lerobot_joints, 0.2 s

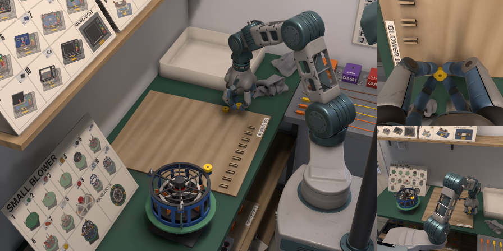R joints 78 -48 24 105 0 51 13, 431 -356 913, 0 0 -100, 73 -68 0, 20, tips 0 -19 157, 20 0 157, 0 21 157, -20 0 158. Torso joints 591. Base. Camera -26 1258 2218, 29 -71 -64, -93 -36 -2
{"j1.pos": 77.6, "j2.pos": -47.6, "j3.pos": 24.2, "j4.pos": 104.7, "j5.pos": -0.2, "j6.pos": 50.9, "j7.pos": 13.2, "grip.pos": 13, "thumb_x.pos": 0.0, "thumb_y.pos": -19.0, "thumb_z.pos": 157.1, "index_x.pos": 19.5, "index_y.pos": 0.0, "index_z.pos": 157.2, "middle_x.pos": 0.0, "middle_y.pos": 20.5, "middle_z.pos": 157.4, "ring_x.pos": -20.1, "ring_y.pos": 0.0, "ring_z.pos": 157.6, "t1.pos": 590.8, "forward.pos": 0.0, "left.pos": 0.0, "turn_left.pos": 0.0}

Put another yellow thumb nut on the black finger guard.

{"j1.pos": 76.0, "j2.pos": -50.5, "j3.pos": 16.7, "j4.pos": 104.9, "j5.pos": -0.4, "j6.pos": 58.2, "j7.pos": 5.0, "grip.pos": 4, "thumb_x.pos": 0.0, "thumb_y.pos": -12.7, "thumb_z.pos": 154.7, "index_x.pos": 10.5, "index_y.pos": 0.0, "index_z.pos": 153.2, "middle_x.pos": 0.0, "middle_y.pos": 11.2, "middle_z.pos": 153.2, "ring_x.pos": -10.9, "ring_y.pos": 0.0, "ring_z.pos": 153.5, "t1.pos": 590.7, "forward.pos": 0.0, "left.pos": 0.0, "turn_left.pos": 0.0}
